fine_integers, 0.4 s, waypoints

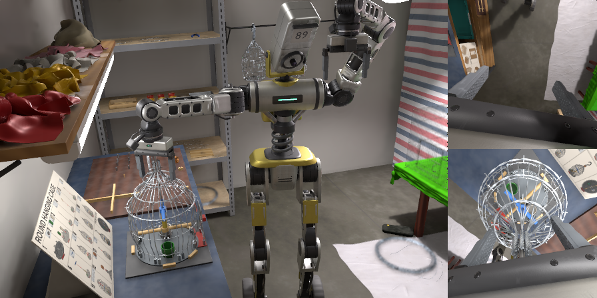R 495 -465 277, 0 0 -100, -30 -95 0, 95. L 378 135 532, 0 0 -100, 0 100 0, 110. Base. Camera 1556 -231 791, -92 -2 -38, 0 100 -6
49540,-46479,27706,-31041,4799,-36,9456,37777,13532,53150,3,31412,-2,11000,0,0,0

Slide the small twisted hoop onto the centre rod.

49568,-46457,26985,-31050,4799,-47,9287,37782,13541,53155,4,31413,-7,11000,-4,0,1
